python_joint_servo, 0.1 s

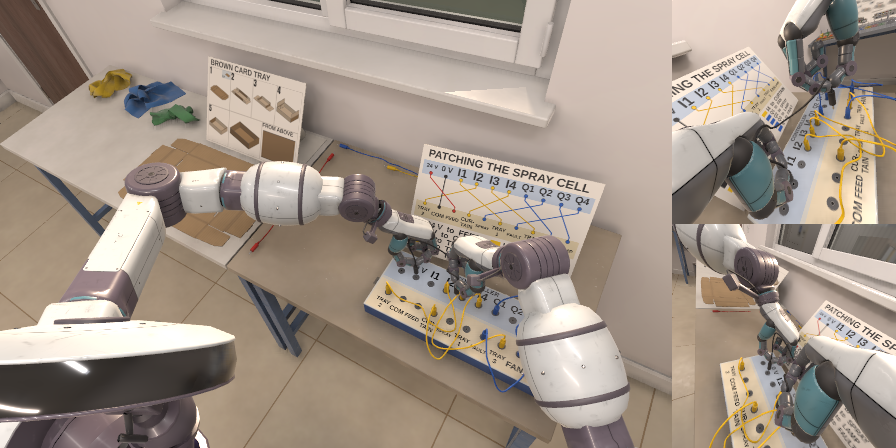R joints 70 45 -36 110 75 -78 6, 676 -140 185, -20 16 -97, 71 70 -3, 0, tips 24 45 134, 28 66 136, 9 55 79. L joints 105 39 -92 99 78 -44 21, 727 -14 103, -18 -15 -97, -71 71 2, 0, tips 24 -46 134, 28 -64 136, 9 -56 78. Torso joints 422. Base. Camera 165 -299 1084, 46 43 -78, 54 -83 -14
right.servo_j([1.225, 0.783, -0.628, 1.925, 1.313, -1.353, 0.097])
right.gripper.move(0.000)
right.move_thumb(0.024, 0.045, 0.134)
right.move_index(0.028, 0.066, 0.136)
right.move_middle(0.009, 0.055, 0.079)
left.servo_j([1.828, 0.675, -1.598, 1.732, 1.367, -0.765, 0.365])
left.gripper.move(0.000)
left.move_thumb(0.024, -0.046, 0.134)
left.move_index(0.028, -0.064, 0.136)
left.move_middle(0.009, -0.056, 0.078)
torso.move(0.422)
base.move(0.000, 0.000, 0.000)

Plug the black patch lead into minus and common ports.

right.servo_j([1.188, 0.780, -0.637, 1.914, 1.288, -1.315, 0.074])
right.gripper.move(0.001)
right.move_thumb(0.024, 0.051, 0.132)
right.move_index(0.029, 0.060, 0.133)
left.servo_j([1.827, 0.675, -1.599, 1.733, 1.364, -0.764, 0.367])
left.move_thumb(0.025, -0.050, 0.132)
left.move_index(0.029, -0.059, 0.133)
